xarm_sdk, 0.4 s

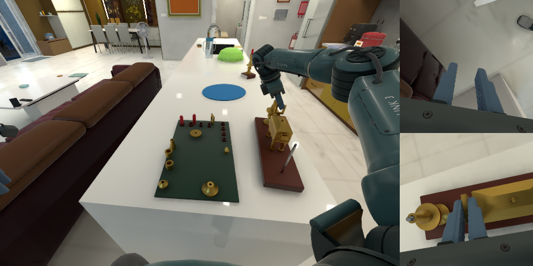R 517 -550 181, -28 -45 -85, -84 54 -1, 7. L 530 361 121, 0 1 -100, -97 -25 0, 27. Base. Head -22 38. Camera 109 -32 487, 73 -29 -62, -37 -93 0
right.set_servo_cartesian([516.6, -550.5, 181.4, -179.6, -31.9, -122.6])
right.set_gripper_position(52)
left.set_servo_cartesian([529.9, 361.3, 121.3, 180.0, 0.6, -75.5])
left.set_gripper_position(206)
base.move(0.0, 0.0, 0.0)
head.move(-21.9, 38.1)

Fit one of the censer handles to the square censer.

right.set_servo_cartesian([516.8, -550.5, 173.5, -179.7, -31.9, -122.6])
right.set_gripper_position(0)
left.set_servo_cartesian([529.8, 361.4, 121.3, 180.1, 0.5, -75.5])
base.move(0.0, -0.1, 0.0)
